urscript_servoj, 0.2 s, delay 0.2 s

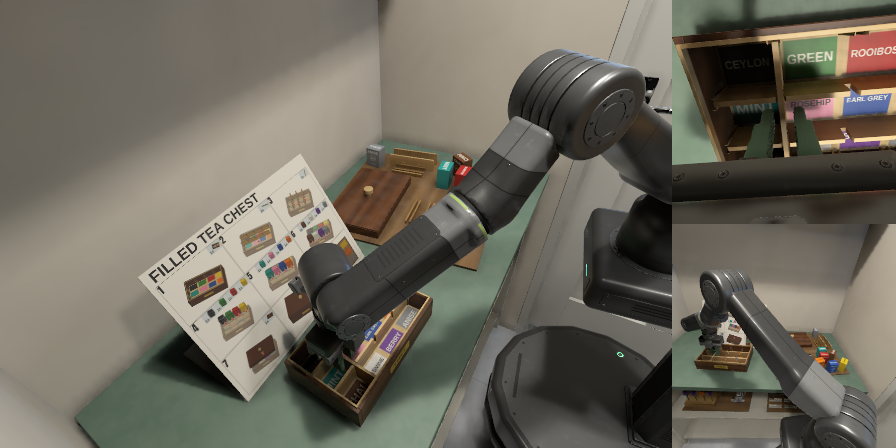R joints -48 66 50 0 64 58, 560 457 45, -1 0 -100, -17 -98 0, 20. Torso joints 473. Base. Camera 348 755 667, 41 -65 -64, -89 -45 -11
servoj([-0.8347, 1.1494, 0.8785, 0.0073, 1.1146, 1.0059])
rq_move(210)
set_torso([0.473])
set_base([0.000, 0.000, 0.0000])

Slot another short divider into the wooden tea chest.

servoj([-0.8347, 1.1383, 0.8748, 0.0069, 1.1295, 1.0064])
rq_move(207)
set_base([0.000, 0.000, 0.0005])
